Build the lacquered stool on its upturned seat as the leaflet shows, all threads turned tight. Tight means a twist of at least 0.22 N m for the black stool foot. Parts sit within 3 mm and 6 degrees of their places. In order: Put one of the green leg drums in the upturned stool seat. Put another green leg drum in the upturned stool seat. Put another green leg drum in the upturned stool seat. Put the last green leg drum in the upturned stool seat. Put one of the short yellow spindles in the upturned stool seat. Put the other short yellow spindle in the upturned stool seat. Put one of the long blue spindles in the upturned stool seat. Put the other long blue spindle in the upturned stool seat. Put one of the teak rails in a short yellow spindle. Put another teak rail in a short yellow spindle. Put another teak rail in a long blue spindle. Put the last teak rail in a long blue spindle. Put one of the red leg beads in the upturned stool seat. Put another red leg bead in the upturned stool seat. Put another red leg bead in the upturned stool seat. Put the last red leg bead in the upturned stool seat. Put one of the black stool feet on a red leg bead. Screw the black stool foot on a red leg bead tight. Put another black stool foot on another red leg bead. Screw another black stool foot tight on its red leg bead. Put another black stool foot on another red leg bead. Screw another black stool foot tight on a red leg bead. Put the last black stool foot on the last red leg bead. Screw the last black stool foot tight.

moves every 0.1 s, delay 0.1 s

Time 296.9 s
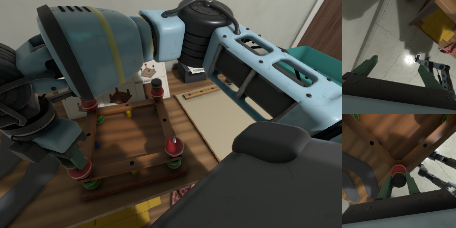C547 R446580289499600500596501472036e515527327 L365581179500600500579500562110e402557119 E461547

hold
hold
R500501500500488500500
R500501500500466500500
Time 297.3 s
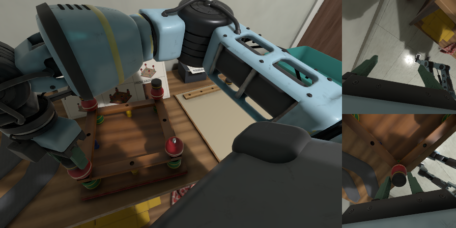C547 R446580289499600500598501478044e515528327 L365581179500600500579500562110e402557119 E461547

R500500500500450500500
R500500500500445500500
R500500500500444500500
R500500500500444501500e501502501
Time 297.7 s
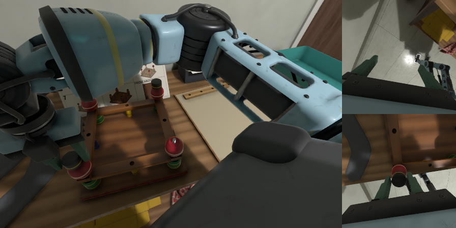C547 R446580289500600500590501544044e514530327 L365581179500600500579500562110e402557119 E461547

R500500500500444501500
R500500500501445500500
R500500500501444500500
R500500500500444500500
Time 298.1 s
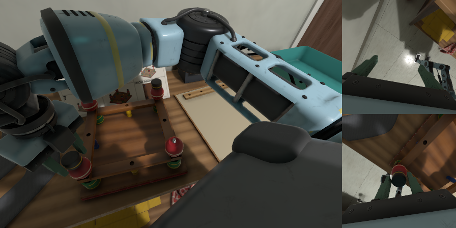C547 R446580289499600500527500596044e514531327 L365581179500600500579500562110e402557119 E461547

R500500500500444500500
R500500500500445501500
R500500500500445500500
R500500500500445500500
